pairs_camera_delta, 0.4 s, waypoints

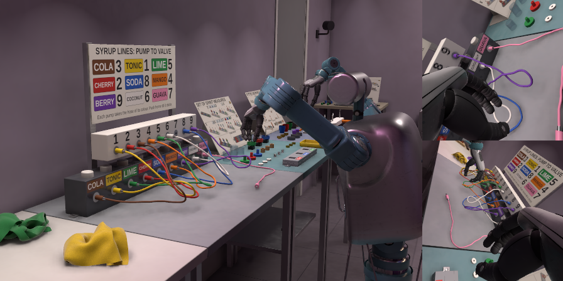R 451 -172 2243, -15 99 6, -87 -10 -48, 25, tips 15 27 124, 24 67 126, 7 67 125. L 156 -11 1881, -11 99 5, 57 10 -82, 25, tips 15 -27 124, 24 -67 125, 6 -67 125. Base. Camera 520, 0 -98 -18

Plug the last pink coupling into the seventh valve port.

R: position x=+0 y=+0 z=+0 grip=-1 thumb thumb_x=+0 thumb_y=+0 thumb_z=+0 index index_x=+0 index_y=+0 index_z=+0 | L: position x=+7 y=+64 z=-18 rotation rx=+3.7 ry=-24.2 rz=-4.9 grip=+1 thumb thumb_x=+0 thumb_y=+0 thumb_z=+0 index index_x=+0 index_y=+0 index_z=+0 middle middle_x=+0 middle_y=-1 middle_z=+0 | base forward=+0 left=+0 turn_left=+0.0
